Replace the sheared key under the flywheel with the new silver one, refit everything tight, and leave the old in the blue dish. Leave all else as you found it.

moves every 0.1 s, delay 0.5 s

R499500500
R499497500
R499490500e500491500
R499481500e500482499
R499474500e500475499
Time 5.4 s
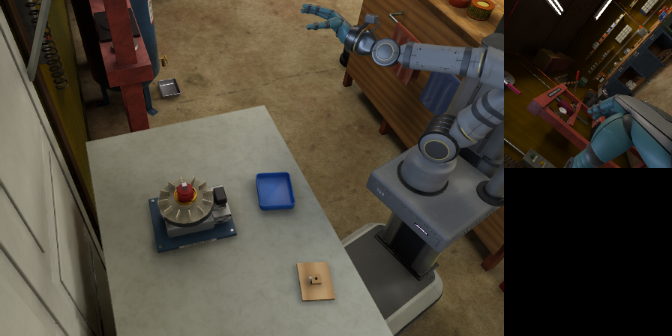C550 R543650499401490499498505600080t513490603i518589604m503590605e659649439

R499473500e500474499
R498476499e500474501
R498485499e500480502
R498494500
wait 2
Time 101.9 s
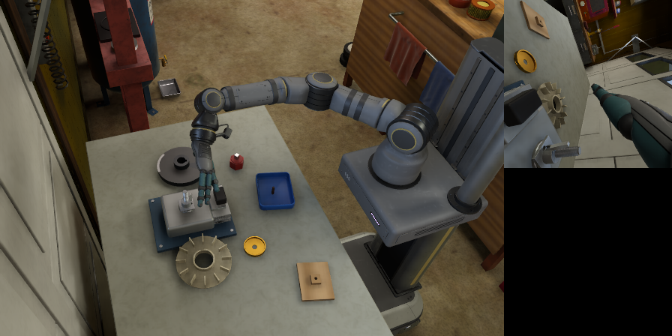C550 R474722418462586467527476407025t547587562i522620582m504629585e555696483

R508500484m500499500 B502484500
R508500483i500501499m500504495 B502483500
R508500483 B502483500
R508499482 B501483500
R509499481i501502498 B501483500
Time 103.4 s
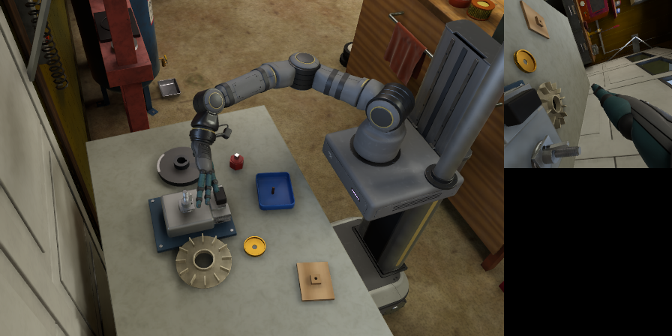C550 R474722418462587467527476407023t546587562i523621581m504625590e545694503

R502500495 B501495500
R502500497m500500499 B500497500
R501500498m500500499
hold
Rm500499500
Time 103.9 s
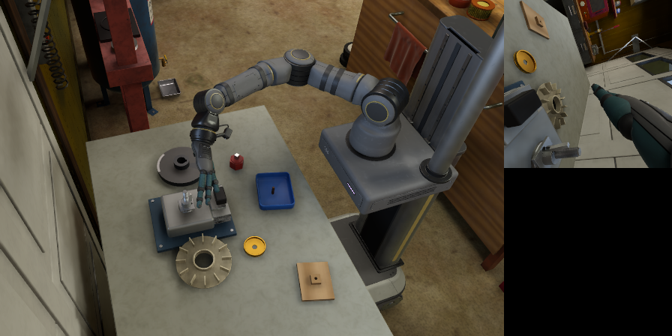C550 R474722418462586467527476407023t546587562i523621581m504626590e542694507

Rm500503496
hold
hold
R500503499499500498500
R500507498499499495500
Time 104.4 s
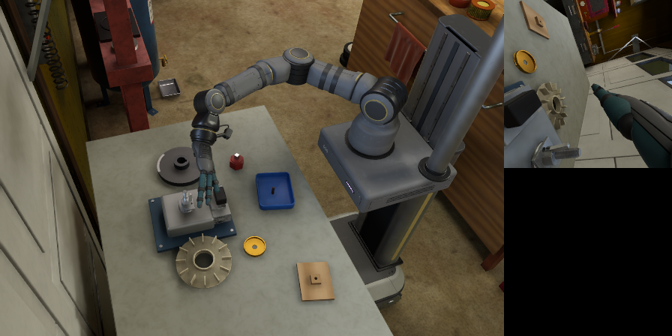C550 R474722417462586467527476407023t546587562i523621581m504626590e541694508

R499514497497498490500
R499521495496498485500
R499527493494498481500
R500530492494497479500
R499531493494497479500
R499530493495497480500
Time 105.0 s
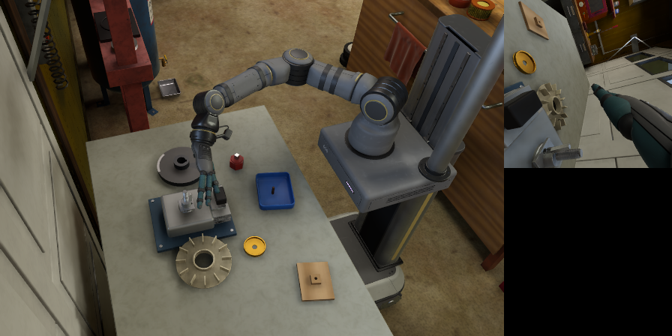C550 R475723417464587466526474407023t546587562i523621581m504626589e541695508

R499527494496498483500
R500523496497498487500
R500517498498499493500
R499512499
R498509500500500499500
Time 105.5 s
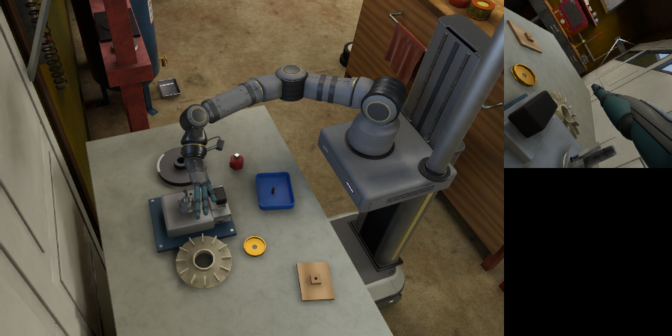C550 R475735414491590458521460411023t546587562i523621581m504626589e537703498

R498508500
R498509500
R498510500
R498511500
R499512500
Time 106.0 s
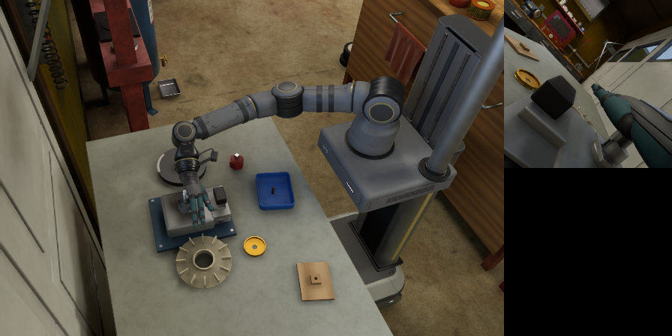C550 R475744412508588453516453413023t546587562i523621581m504626589e535709489

R499512500
R499513500
R499512500
R499513501
R499514500
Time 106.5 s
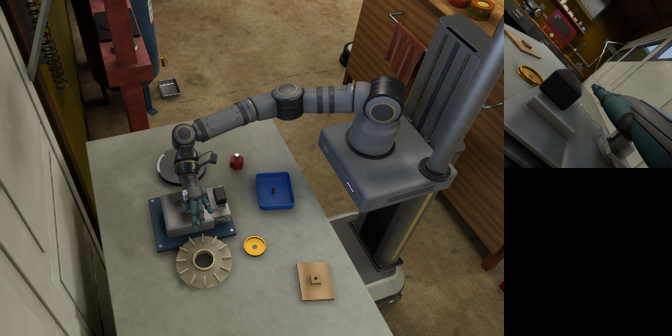C550 R475747412507588454516453413023t546587562i523621581m504626589e535709487

R499514500
R499514500499500498500
hold
hold
R500511500
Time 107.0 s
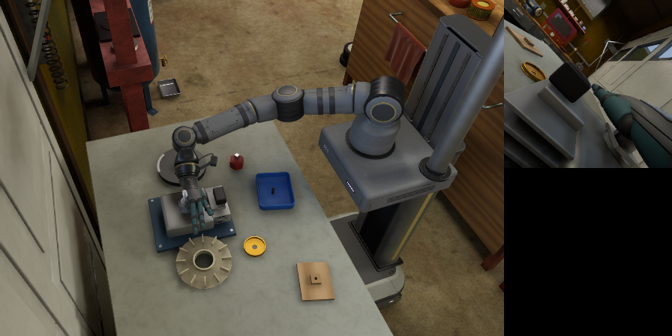C550 R475749412507588454516453413023t546587562i523621581m504626589e535710486

R501507500
R501499500
R502491500
R503479501499500500500e501496512
R504469503500501503500
R503465505502501510500
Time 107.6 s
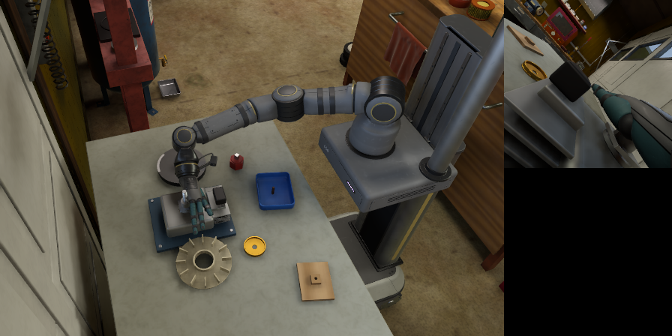C550 R475749412506589455516454413023t546587562i523621581m504626589e535710486

R502467507504502515500
R500469507505502519500
R500470508505503521500
R500470508505503522500
R500471508505503521500
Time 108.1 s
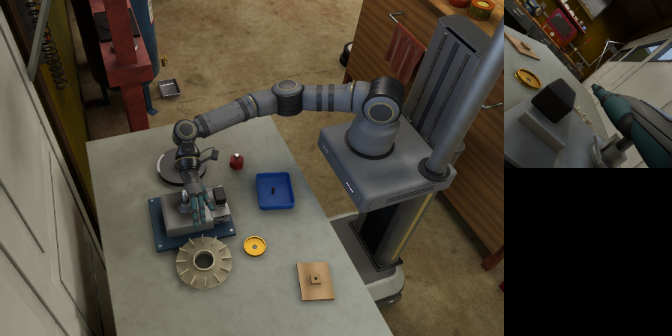C550 R476742413505589455516455412023t546587562i523621581m504626589e536708490

R499477506505502517500
R499484504504501512500
R500492502502501507500
R500496501
hold
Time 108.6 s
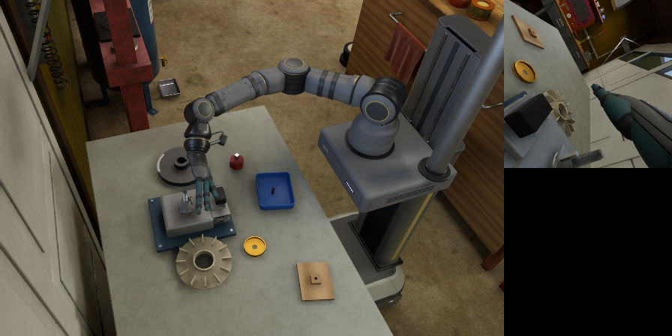C550 R475728416476589462524468408023t546587562i523621581m504626589e539699503

hold
hold
Rt503498501i499499501
Rt516484510i498493508m500497502
Rt518460525i497481516m500489508
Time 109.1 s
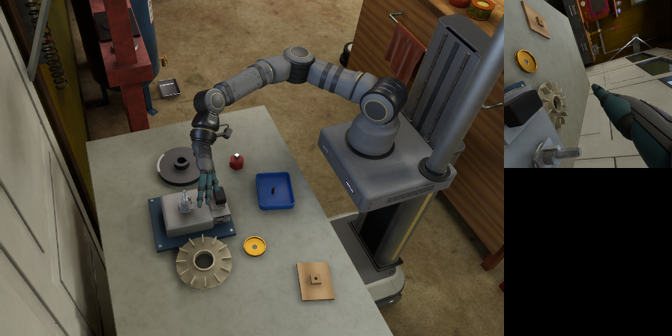C550 R474722418462586467527476407023t546587562i523621581m504626589e541693508

Rt500436537i496476518m500476513
Rt464423534i497476515m500468512
Rt451436518
Rt463460504
hold
Rt494493498
R500499501500501499500t494507500i500494501m500494499
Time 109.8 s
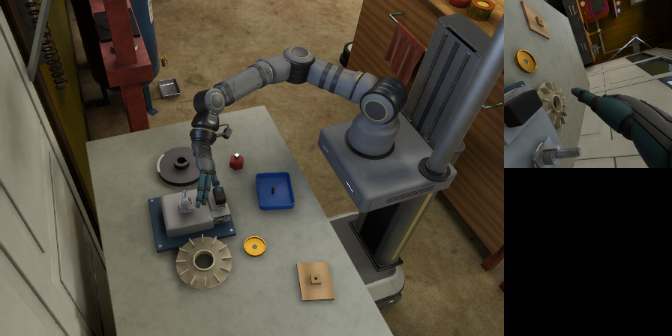C550 R474722418462586467527476407042t564554585i520605596m504614599e541693508

R499497502500504499500t496514501i500489501m500488500
R498496505499508497500t497508501i500488501m500488500e504496506
R497496509499513496500t499506500i500495500m500494500e506494510
R495497514498518494500t500504500i500495500m499495500
R494498518499521493500t500502500i500499500m499500500
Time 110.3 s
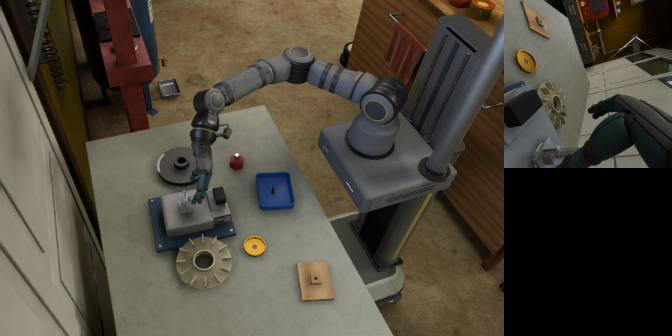C550 R474722418462586467527476407080t517490604i518589604m504590606e541693508

R494502520499522493500t500506500i500495500m500497500
R494503520498522493500t500501500i499500500m500499500
R493505520498522493500t500504500i500497500m500498500
R493505520498522493500t500499500i500501500m500498500
R493506520499522493500i501500500
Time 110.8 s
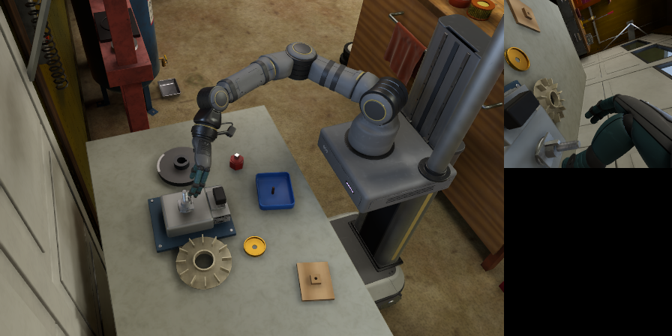C550 R473721421462588471512474404062t513503605i518577605m504578605e543691511

R493507519499521493500t500498500i500501500
R493509518498522493500
R493510518498522493500
R494510517498522493500
R494510518499522493500
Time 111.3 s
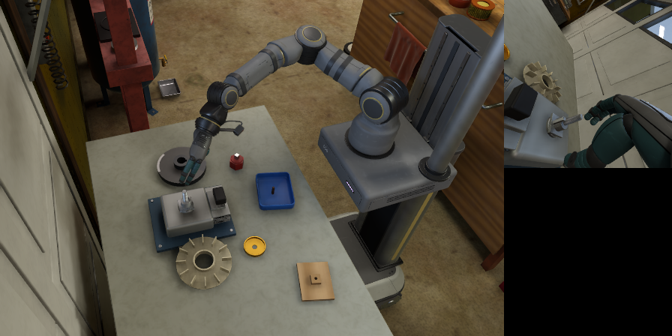C550 R470723430464591482476472407055t513506605i518574605m503575605e549680516

R493511518499522492500
R493510518499522493500
R492510518498522493500
R493509518498522493500
R493510519498522493500
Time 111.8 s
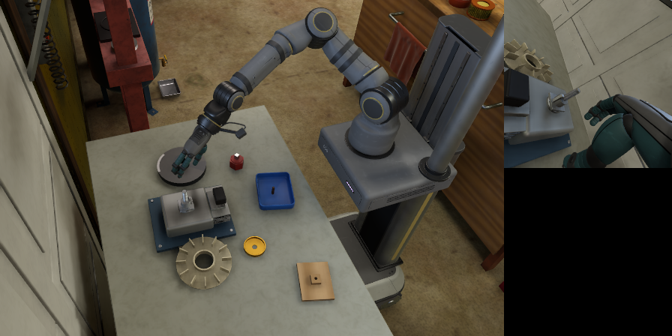C550 R468727439469595490444474422057t513505605i518574605m503574605e553664511

R492510519499522493500
R492510519499522493500
R492509519499522493500e497499476
R493510519499522493500e496502481
R493510520499522493500
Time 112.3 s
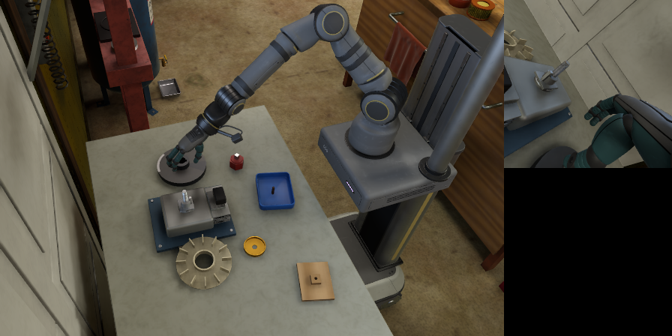C550 R465732447478598497418480446057t513505605i518574605m503574605e555651495

R493511519499522493500
R493511519499521493500
R494509516499518494500
R496506512499513496500
R498504507500508497500
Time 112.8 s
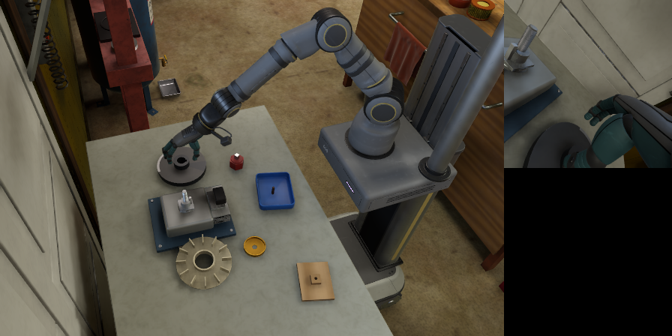C550 R462736455489599500403489477057t513505605i518574605m503574605e554649483

hold
hold
hold
R500502500
R500505500
